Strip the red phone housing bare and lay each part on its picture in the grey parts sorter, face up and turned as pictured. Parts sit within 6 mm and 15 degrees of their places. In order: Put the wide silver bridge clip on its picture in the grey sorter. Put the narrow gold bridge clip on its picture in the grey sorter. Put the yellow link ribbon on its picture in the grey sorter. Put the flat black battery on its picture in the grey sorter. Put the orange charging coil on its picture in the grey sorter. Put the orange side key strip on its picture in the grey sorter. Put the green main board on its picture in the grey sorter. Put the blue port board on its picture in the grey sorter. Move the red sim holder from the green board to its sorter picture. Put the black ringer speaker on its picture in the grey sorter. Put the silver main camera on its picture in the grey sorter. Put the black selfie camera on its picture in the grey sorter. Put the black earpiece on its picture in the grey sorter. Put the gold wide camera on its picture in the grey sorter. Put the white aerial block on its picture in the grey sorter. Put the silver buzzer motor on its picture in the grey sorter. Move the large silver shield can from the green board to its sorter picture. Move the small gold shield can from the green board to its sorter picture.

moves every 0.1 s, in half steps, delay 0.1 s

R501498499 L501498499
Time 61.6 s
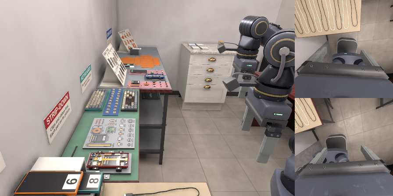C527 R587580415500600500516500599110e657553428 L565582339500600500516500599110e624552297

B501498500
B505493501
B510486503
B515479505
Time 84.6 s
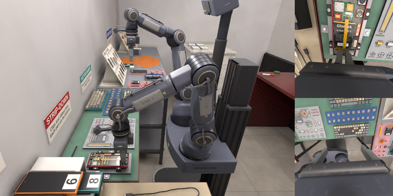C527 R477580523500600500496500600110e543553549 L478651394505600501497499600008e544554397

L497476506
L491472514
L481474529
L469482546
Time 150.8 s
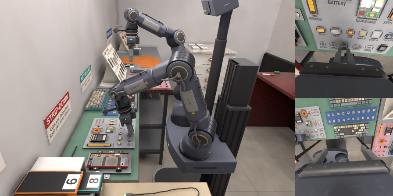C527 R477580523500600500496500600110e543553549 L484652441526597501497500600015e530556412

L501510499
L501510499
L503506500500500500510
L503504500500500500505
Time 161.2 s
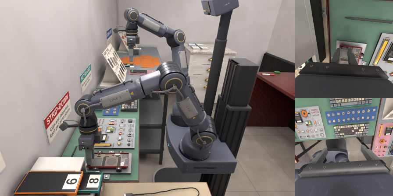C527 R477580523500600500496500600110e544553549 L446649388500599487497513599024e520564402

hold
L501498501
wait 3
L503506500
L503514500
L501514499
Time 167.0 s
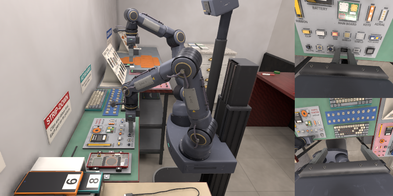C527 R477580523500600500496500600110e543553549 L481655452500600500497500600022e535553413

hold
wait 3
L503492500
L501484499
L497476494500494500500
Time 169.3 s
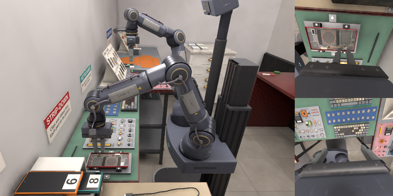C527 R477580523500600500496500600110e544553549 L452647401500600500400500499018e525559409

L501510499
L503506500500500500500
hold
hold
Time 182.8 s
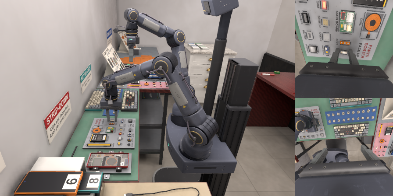C527 R477580523500600500496500600110e544553549 L454655472500600500400500497026e519563442

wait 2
L501492499
L503484497
L503476492
L506472483500500500489
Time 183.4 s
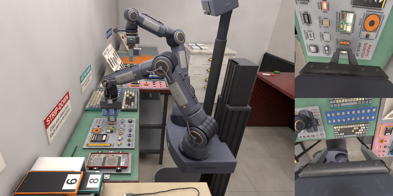C527 R477580523500600500496500600110e544553549 L454654472500600500400500497026e519563442

L513472464
L518474443
L524478417
L528484403
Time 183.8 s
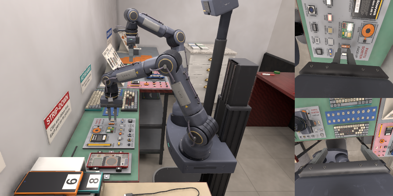C527 R477580523500600500496500600110e544553549 L456648465500600500400500497015e523559437

L532492391
L534496387
L535498385
L535498382
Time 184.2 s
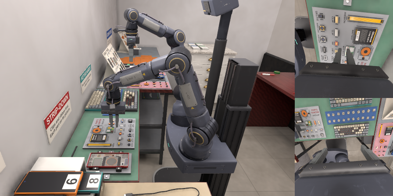C527 R477580523501600500496500600110e543553549 L463646440500600500400500497015e533554420

L534500384
L534500384500500500500
L534500387
L535498388
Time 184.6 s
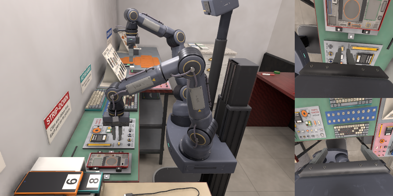C527 R477580523500600500496500600110e543553549 L469646419499600500400499497015e539552412

L532498396
L529498408
L522498427
L516500447
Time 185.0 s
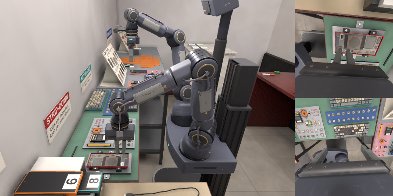C527 R477580523500600500496500600110e543553549 L476646395500600500400500497015e546552403

L511504468
L505508485
L503510494
L501510499
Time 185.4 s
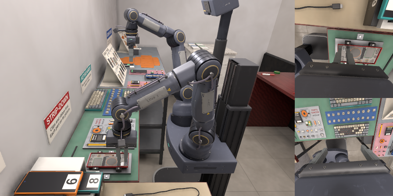C527 R477580523500600500496500600110e543553549 L478647389500600500400500497015e546552402

hold
hold
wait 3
L501500501
hold
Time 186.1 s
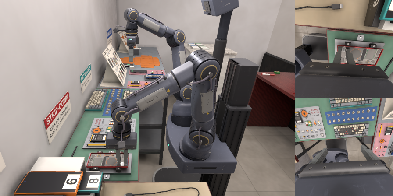C527 R477580523500600500496500600110e543553549 L478649389500600500400500497015e545553402

hold
L501498501
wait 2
L503506500
L503512500
L503514500
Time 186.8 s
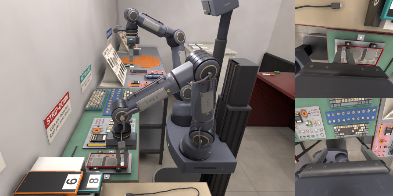C527 R477580523500600500496500600110e543553549 L478650389500600500400500497015e545553402

L500510500
hold
hold
L503498500500500500493
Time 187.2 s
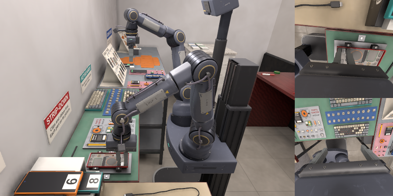C527 R477580523500600500496500600110e543553549 L477652389500600500400500497015e544553402

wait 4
L501498501500500500497
hold
hold
L501492501
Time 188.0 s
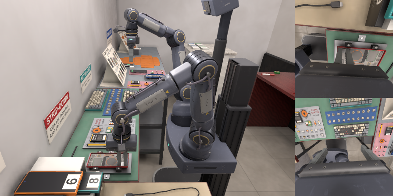C527 R477580523500600500496500600110e543553549 L478652389500600500400500497010e544553402

L501484501
L501476507
L502474517
L503480538
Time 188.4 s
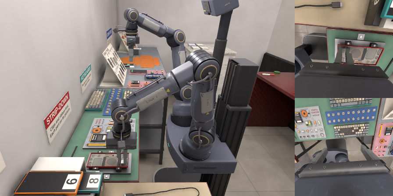C527 R477580523500600500496500600110e543553549 L478648390500600500400500497010e545553402

L504490557
L504496581
L506498601
L506498612
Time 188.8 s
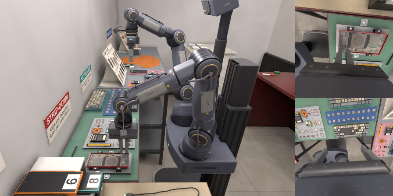C527 R477580523500600500496500600110e543553549 L478646404500600500400500497010e548552403

L506498615
L504500619
L505500620
L505498620
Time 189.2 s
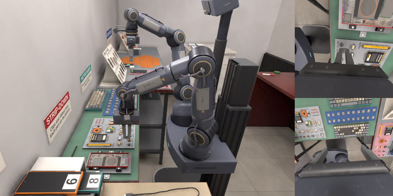C527 R477580523500600500496500600110e543553549 L479646428500600499400500497010e546551409

L506498618
L506500609
L505502596
L506510577
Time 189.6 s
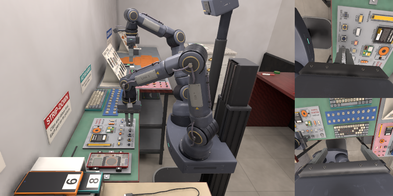C527 R477580523500600500496500600110e543553549 L480647452500600499400500497010e541551419

L505518558
L502522534
L501520516
L501516504
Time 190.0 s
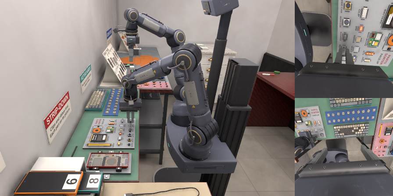C527 R477580523500600500496500600110e543553549 L480650463500600500400500497010e538552427

L503512500
hold
L501502499
hold
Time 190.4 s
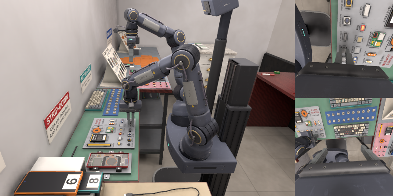C527 R477580523500600500496500600110e543553549 L480653463500600500400500497010e536552428

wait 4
L503498497
hold
hold
L501500499
hold
L501502499
L501508499
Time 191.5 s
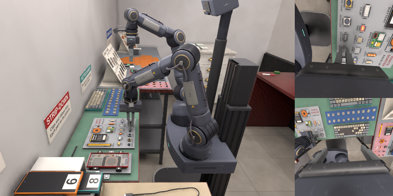C527 R477580523500600500496500600110e543553549 L480653463500600500400500497010e536552428

L501512499
L501510499
L501504501500500500505
hold
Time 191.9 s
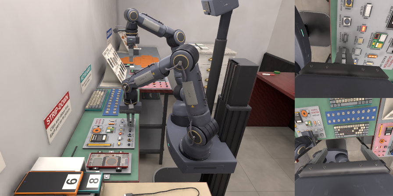C527 R477580523500600500496500600110e543553549 L480655462500600500400500497010e535553428

hold
hold
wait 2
L501492499
L500486497
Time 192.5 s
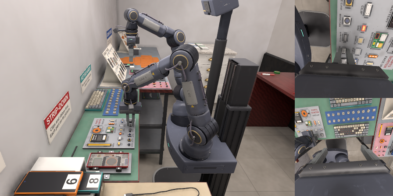C527 R477580523500600500496500600110e543553549 L480655463500600500400500497015e535553428

L496480496
L490480493501500501505
L475486485
L458496476500500500500
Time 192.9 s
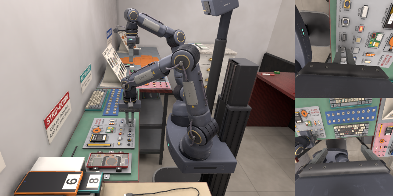C527 R477580523500600500496500600110e543553549 L479652462500600500400500497015e536552427

L439500467
L429500462
L425498460
L431498463
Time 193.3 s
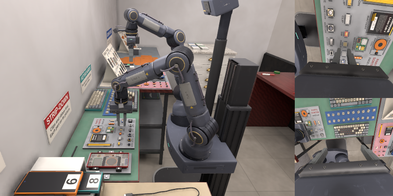C527 R477580523500600500496500600110e543553549 L467651456500600500400500497020e530555427

L445498470
L458500476
L475500485
L489500494
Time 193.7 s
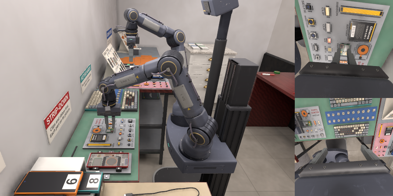C527 R477580523500600500496500600110e544553549 L454651449500600500400500497020e521559428

L497502497
L501506499
L501506499
hold
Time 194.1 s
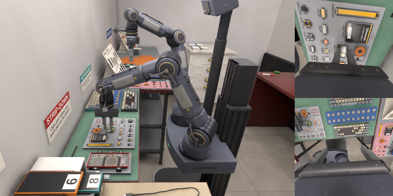C527 R477580523500600500496500600110e544553549 L453652449500600500400500497020e521560428

hold
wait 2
L503506500
L503514497
L503514497
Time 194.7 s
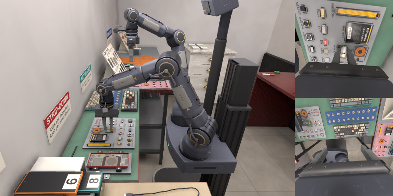C527 R477580523500600500496500600110e544553549 L453653449500600500400500497020e520560428

L501508499
L503504500
hold
L501500499500500500491
hold
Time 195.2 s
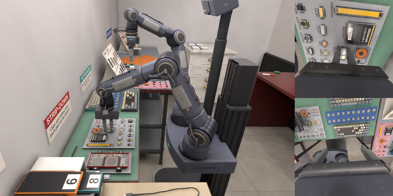C527 R477580523500600500496500600110e544553549 L453655448500600500400500497020e520560428

hold
hold
hold
hold
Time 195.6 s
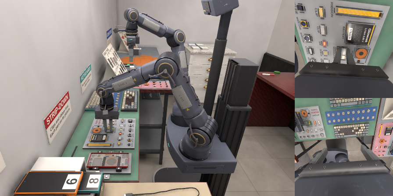C527 R477580523500600500496500600110e544553549 L453655448500600500400500497015e520560428

L501494499500500500495
L503486500
L506480503
L508478506
L518486513
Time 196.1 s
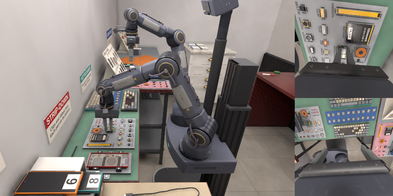C527 R477580523500600500496500600110e543553549 L453653449500600500400500497015e521560428

L526492522
L536498532
L543498537
L544500538
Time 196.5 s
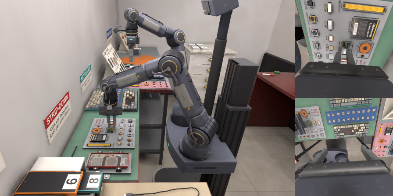C527 R477580523500600500496500600110e544553549 L459651454500600500400500497015e525557429

L541498535
L533498530
L526500522
L517502512
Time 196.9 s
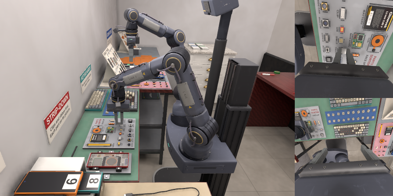C527 R477580523500600500496500600110e543553549 L466651460500600500400500497015e529556430

L508504506
L504506502
L503508500
L501506499
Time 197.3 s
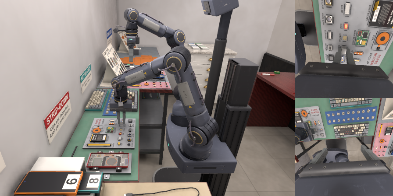C527 R477580523500600500496500600110e543553549 L468652462500600500400500497015e529555431

hold
hold
hold
L501504499
L501510499
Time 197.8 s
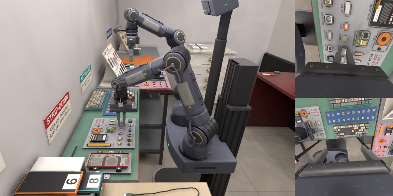C527 R477580523500600500496500600110e543553549 L468653462500600500400500497015e529556431

L501510499
L501506499500500500510
L501502499500500500505
hold
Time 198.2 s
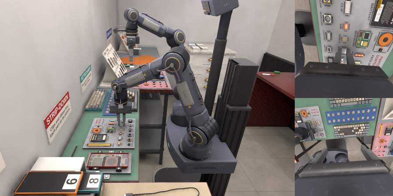C527 R477580523500600500496500600110e543553549 L468655462500600500400500497015e528556432

hold
hold
hold
hold
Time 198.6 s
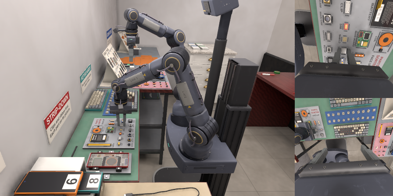C527 R477580523500600500496500600110e543553549 L468655462500600500400500497020e528556432

hold
L503492500
L501486499
L500480497500506500500
L497480497500514500500
L492486494500528500500
